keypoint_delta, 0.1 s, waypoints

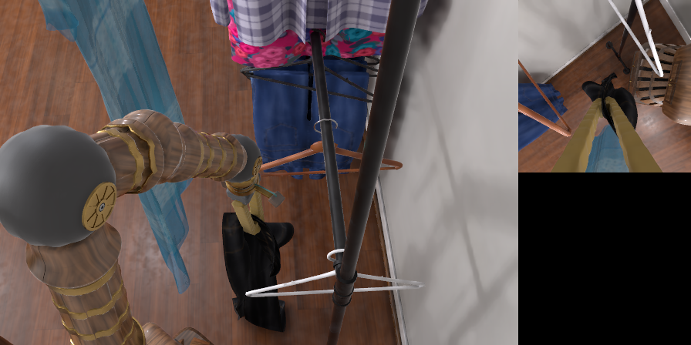R -71 1261 647, 5 100 8, -42 9 -90, 3. Camera 2142, -4 85 53, 100 5 0

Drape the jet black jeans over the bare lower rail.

R501500500495501496499500504
